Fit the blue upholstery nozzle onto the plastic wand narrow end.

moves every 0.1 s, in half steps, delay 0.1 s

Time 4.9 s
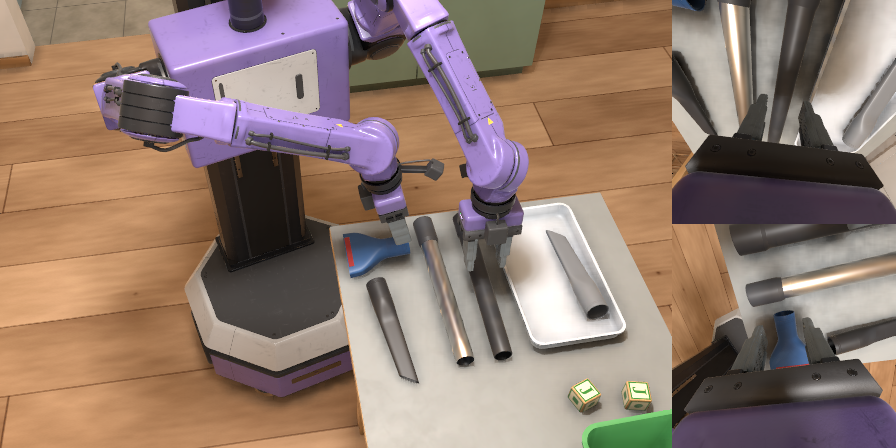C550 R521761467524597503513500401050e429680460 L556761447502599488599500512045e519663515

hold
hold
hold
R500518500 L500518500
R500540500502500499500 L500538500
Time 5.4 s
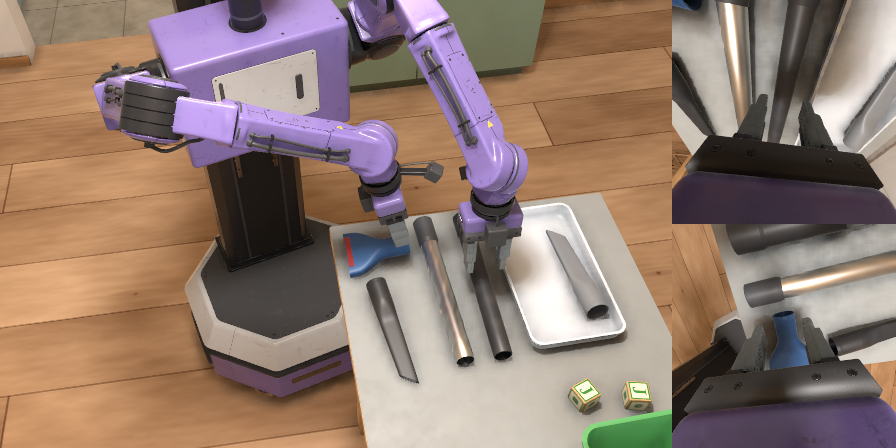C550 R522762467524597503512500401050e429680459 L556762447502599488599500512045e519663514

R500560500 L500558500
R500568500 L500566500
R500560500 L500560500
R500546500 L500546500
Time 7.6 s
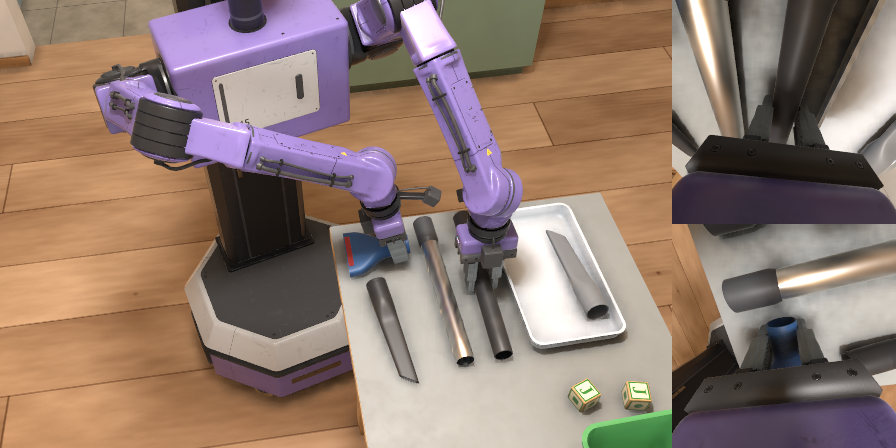C550 R522775467524597504512501401035e433686457 L556775447501599488599500512031e522668509

R494416495499484502500e478468509 L498416507500512500500
R487420485499472502500e473474502 L499418517500522500500
R477438474499462504500 L496430528500532500500e498462549
R469460461500456506500 L495450545500538500500e504462553
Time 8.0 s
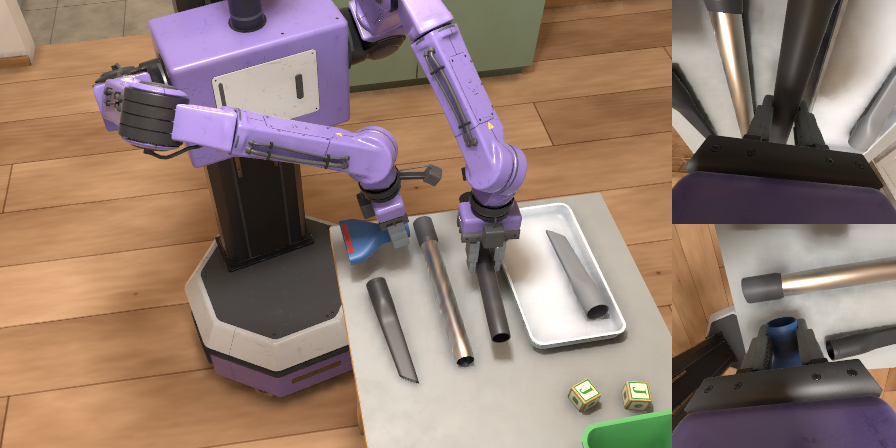C550 R520761465523597506526500403035e428681458 L556761449500599488600500501031e521661517

R464476452498454507500 L490468557500540500500e507464556
R464488444498454507500 L487482567501540502500e509466558
R469492440497454505500 L479490569501540502500
R478496434497456505500 L472494567501540502500
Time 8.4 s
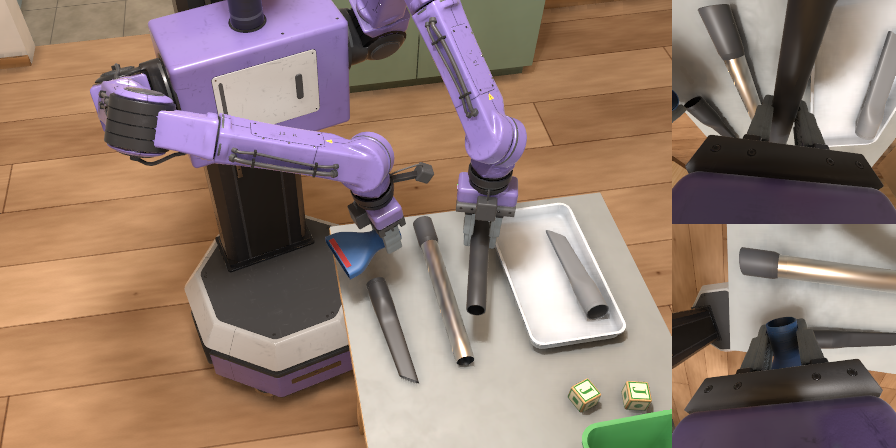C550 R515758458518598510547500412035e424682456 L555757458498599488598500481031e522657524

R486496433497456505500 L463496564500540500500
R493496431495454506500 L455496558500540500500
R500496433495454504500 L451496551500540500500
R503498441495458504500 L451496544501536502500
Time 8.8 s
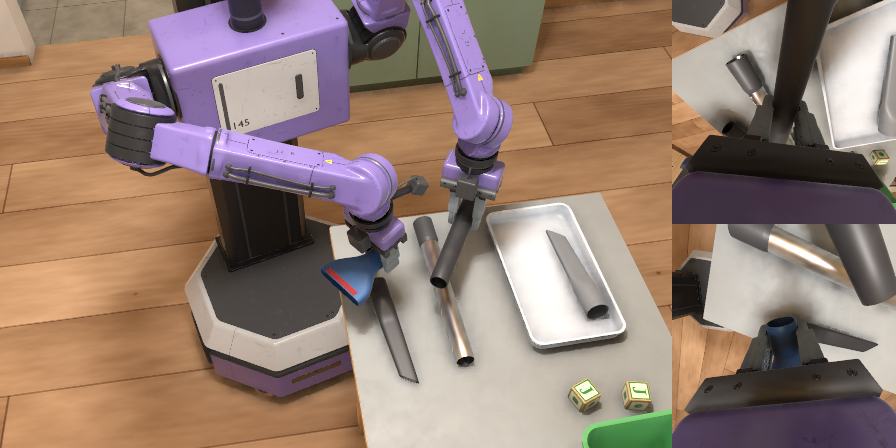C550 R513757446512599512568500427035e424685454 L548756468495599488591500459031e522652534

R505498448494466502500 L454498539502528501500e504488541
R504498459496474501500 L457500538505518503500e562496552
R503498470496482501500 L466498527502508501500e617510567
R501498483498488501500 L481496512498502501500e616516557
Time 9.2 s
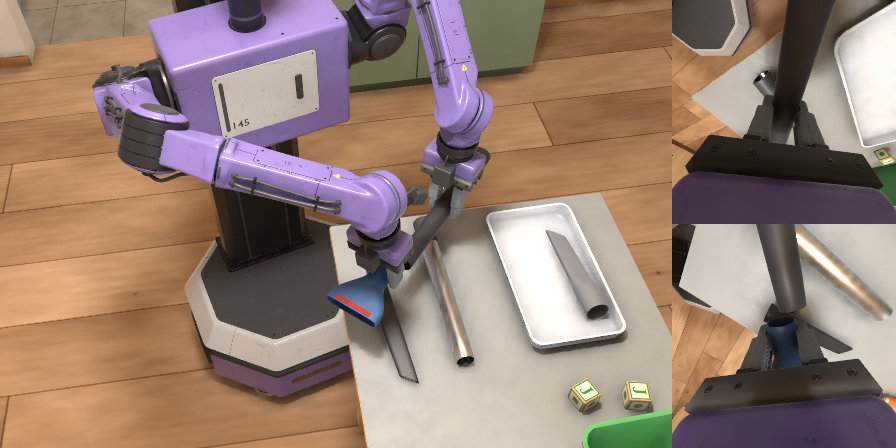C550 R513756437509599512582500443035e429689454 L540756475492599491583501445031e529650545

Le571516533
L499496498498500499500
L498498499
hold
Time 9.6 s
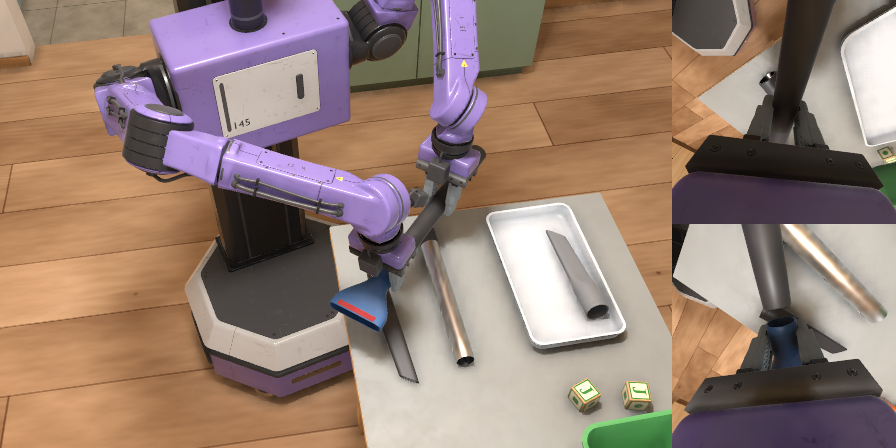C550 R513756436508599511583499445035e429689454 L539755475493599489583500445031e538652549

hold
R507498510
R512498517
R513496521
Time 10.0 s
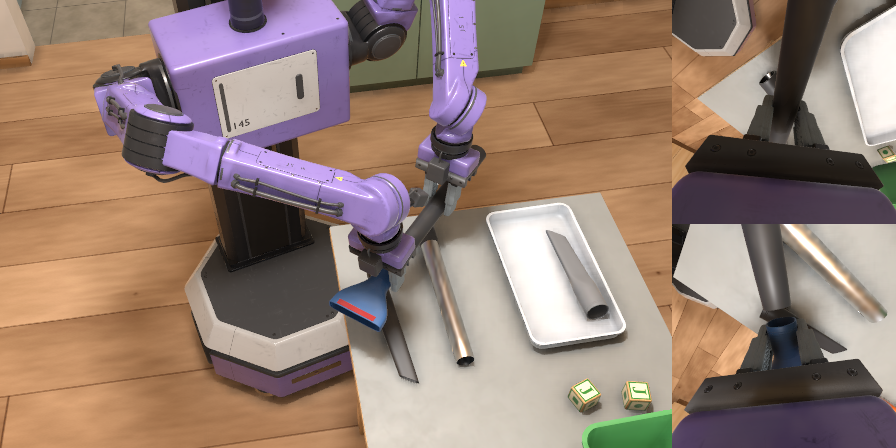C550 R514756437508599511583499445035e429689454 L539755475493599489583500444031e538652549

R512498519
R509498516
R508500512
R508500512
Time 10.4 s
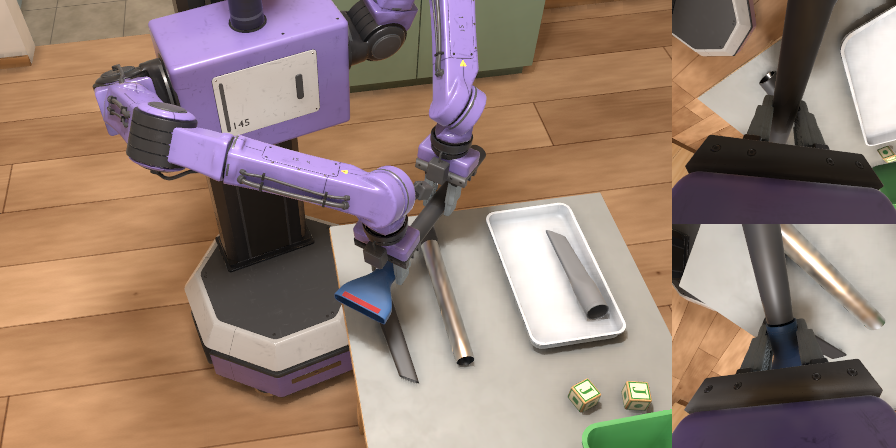C550 R516756440508599511583499445035e431689455 L539755475493599489583500445031e538652549

R508500512
R507500510
hold
hold
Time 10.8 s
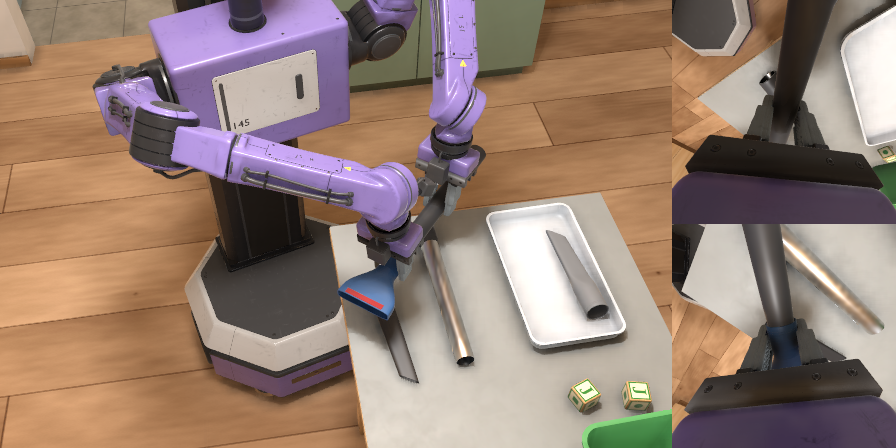C550 R517756442508599511583499445035e432689455 L539755475493599489583500445031e538652549

hold
R505498509
R512498519
R517500528
R520500531
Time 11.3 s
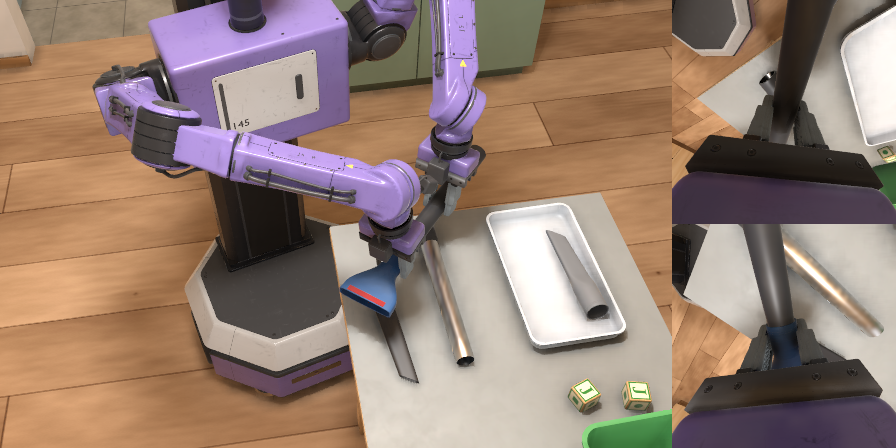C550 R518756444508599511583499445035e432689456 L539755475493599490583500445031e538652549

R520498531500500500500
R520498531
R520498531502500499500
R518498530
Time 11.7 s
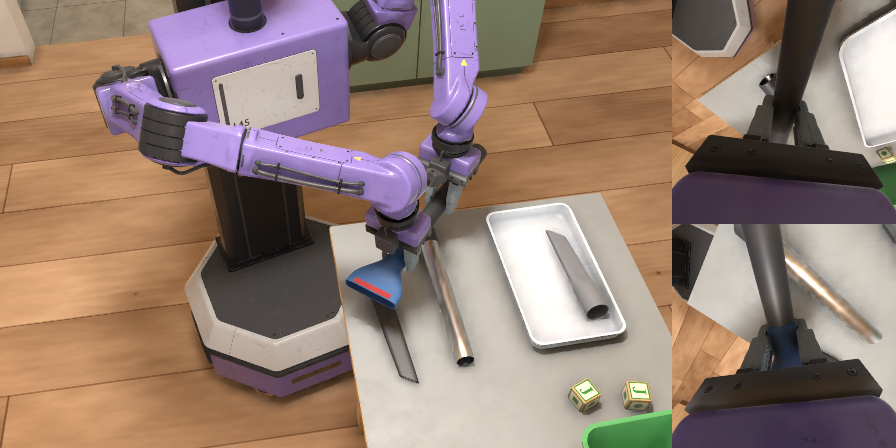C550 R521756447507599510583499445035e435689457 L540755476493599490583500445031e538652550

R516498526
R513498523
hold
hold
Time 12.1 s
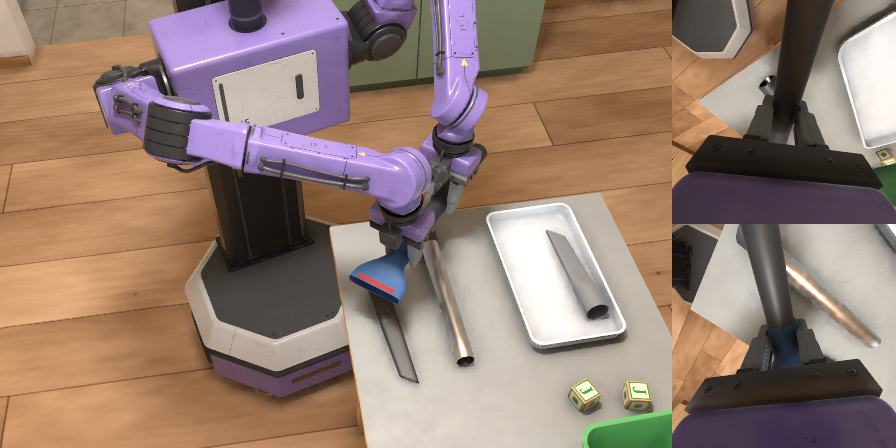C550 R522756449507599510583500444035e436689458 L540756477494599491583500445031e538652550

hold
R510500518
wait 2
R502500506
R494500495
R488500489
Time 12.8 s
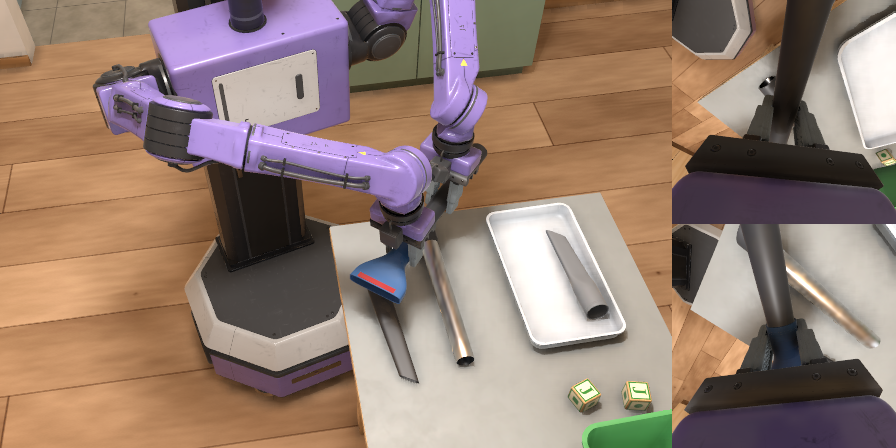C550 R522756449507599510583500444035e436689458 L540756477494599491583500445031e538652549

R488500487
R491500490
hold
hold
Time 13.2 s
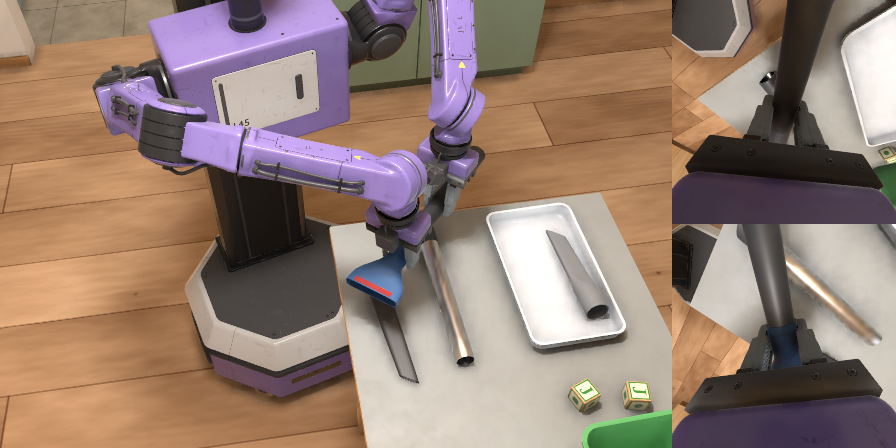C550 R520756448508599511583500445035e434689457 L539756475493599490583500444031e538652549

R499502498
R501502502500500500521
hold
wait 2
R500500500
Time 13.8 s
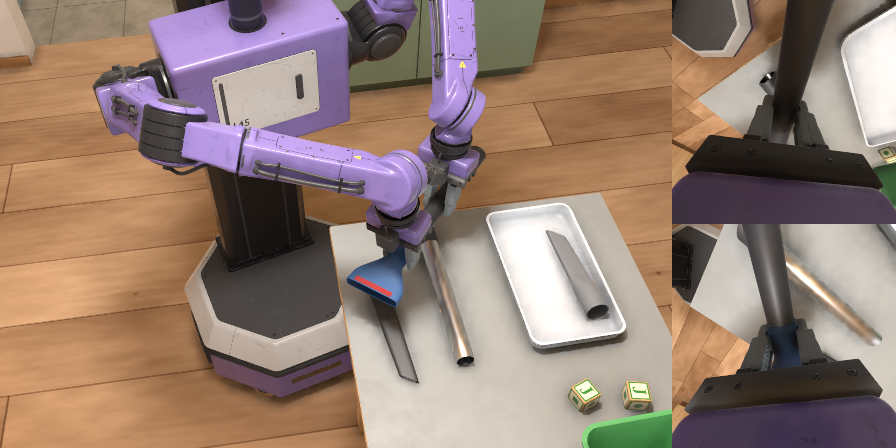C550 R521756448508599511583500444035e435689457 L539756475493599490583500444031e538652549

hold
R500494500
R496474495e498484507
R493446490e493472512
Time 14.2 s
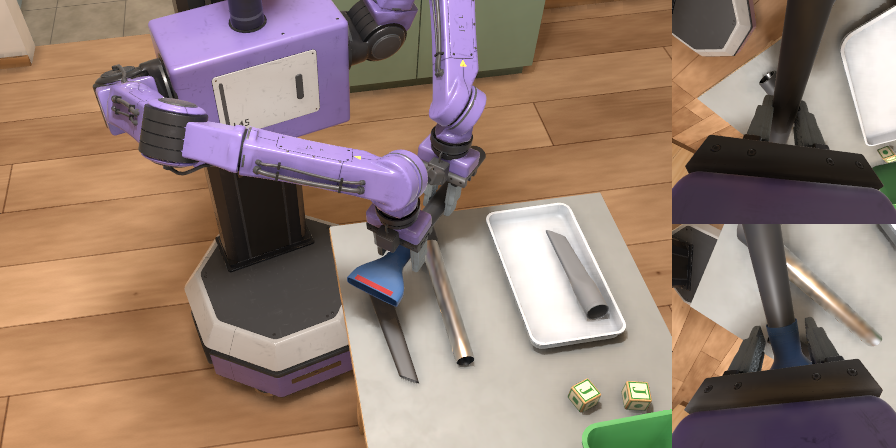C550 R521755448508599511583500445056e435688457 L539755475493599490583500445031e538652549

R483414486
R474396489 L499498498
R455398510 L505498488500492500500
R438414536 L513500473500484500500
